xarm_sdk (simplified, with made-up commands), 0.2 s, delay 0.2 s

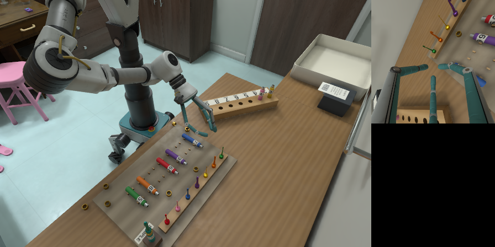R 553 -260 82, 70 -16 -69, -68 15 -72, 31, tips 0 -22 199, 19 11 200, -19 11 200. Base. Camera 724 -790 724, -31 60 -74, 89 45 -1
arm.set_servo_cartesian([553.0, -259.6, 81.9, -133.9, -0.4, -102.6])
arm.set_gripper_position(152)
arm.move_thumb(0.0, -22.1, 199.4)
arm.move_index(19.4, 11.0, 199.7)
arm.move_middle(-18.5, 11.3, 199.7)
base.move(0.0, 0.0, 0.0)

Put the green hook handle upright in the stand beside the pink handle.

arm.set_servo_cartesian([521.5, -374.0, 71.1, -149.8, -0.4, -102.5])
arm.move_index(19.8, 11.1, 199.6)
arm.move_middle(-18.4, 11.3, 199.8)
base.move(-0.2, 0.0, 0.0)
